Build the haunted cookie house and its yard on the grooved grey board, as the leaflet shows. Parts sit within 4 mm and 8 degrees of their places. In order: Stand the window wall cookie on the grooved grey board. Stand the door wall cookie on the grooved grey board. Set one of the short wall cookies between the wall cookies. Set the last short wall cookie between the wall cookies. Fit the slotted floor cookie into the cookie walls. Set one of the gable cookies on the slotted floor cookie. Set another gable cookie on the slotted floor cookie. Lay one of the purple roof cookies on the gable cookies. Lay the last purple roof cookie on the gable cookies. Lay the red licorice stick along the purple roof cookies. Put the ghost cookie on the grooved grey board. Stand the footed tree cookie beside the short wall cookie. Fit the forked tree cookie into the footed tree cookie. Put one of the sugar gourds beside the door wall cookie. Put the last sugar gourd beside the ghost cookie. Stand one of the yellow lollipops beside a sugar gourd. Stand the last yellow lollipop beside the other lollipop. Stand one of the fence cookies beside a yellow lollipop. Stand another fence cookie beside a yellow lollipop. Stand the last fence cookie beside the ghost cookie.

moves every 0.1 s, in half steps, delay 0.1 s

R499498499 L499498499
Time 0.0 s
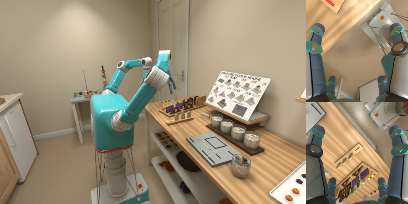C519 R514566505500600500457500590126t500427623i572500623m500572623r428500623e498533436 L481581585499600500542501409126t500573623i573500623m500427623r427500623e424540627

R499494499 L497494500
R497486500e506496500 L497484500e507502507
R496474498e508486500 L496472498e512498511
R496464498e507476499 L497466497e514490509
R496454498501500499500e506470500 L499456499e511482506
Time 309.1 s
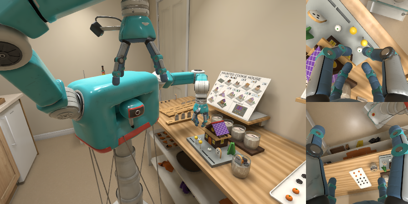C519 R486513342500600500568500574126t500427623i572500623m500572623r428500623e421488327 L561605444500600500404500473029t500521623i521500623m500479623r479500623e579551514

B540487439
B540486438
B540484439
B539482440
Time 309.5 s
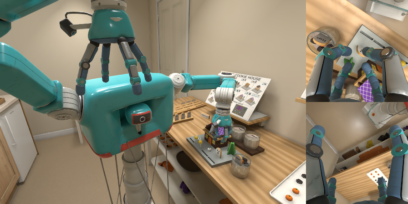C519 R476513323500600500583500555126t500427623i572500623m500572623r428500623e408488324 L573605405500600500400500497029t500521623i521500623m500479623r479500623e606551469

B537480443
B534478448
B533476454
B529474460
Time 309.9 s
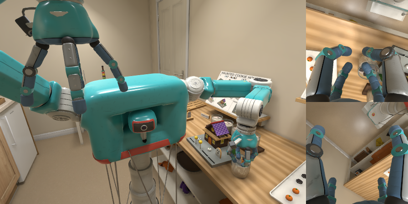C519 R463513309500600500593500536126t500427623i572500623m500572623r428500623e397488324 L575605367500600500402500519029t500521623i521500623m500479623r479500623e622551423

B525473465
B522471474
L498496504 B519469483
B515468491
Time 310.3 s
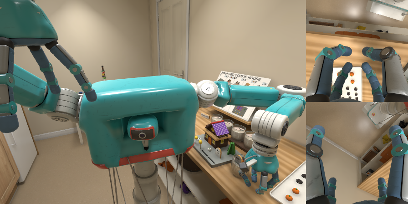C519 R452513302500600500598500522126t500427623i572500623m500572623r428500623e390488327 L572605343500600500406500533029t500521623i521500623m500479623r479500623e627551391

B511467500
B508466510
L501496507
hold
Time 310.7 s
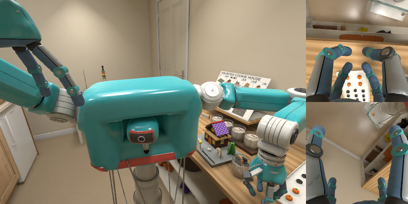C519 R453513299500600500598500522126t500427623i572500623m500572623r428500623e391488324 L573605341500600500405500533029t500521623i521500623m500479623r479500623e627550389

L500498503
hold
hold
hold
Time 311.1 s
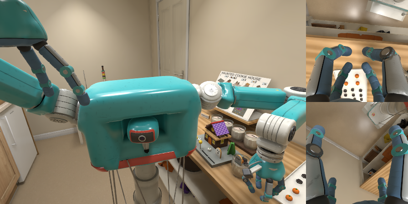C519 R452513299500600500598500522126t500427623i572500623m500572623r428500623e390488325 L573605340500600500406500533029t500521623i521500623m500479623r479500623e627550389

hold
hold
hold
hold
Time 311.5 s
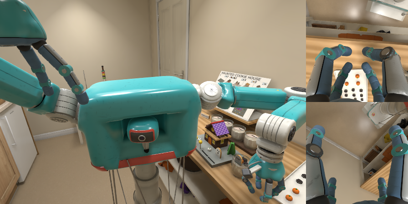C519 R452513300500600500598500521126t500427623i572500623m500572623r428500623e390488325 L573605340500600500406500534029t500521623i521500623m500479623r479500623e627550388

B498500500
B493500502
B489499509
B482499514
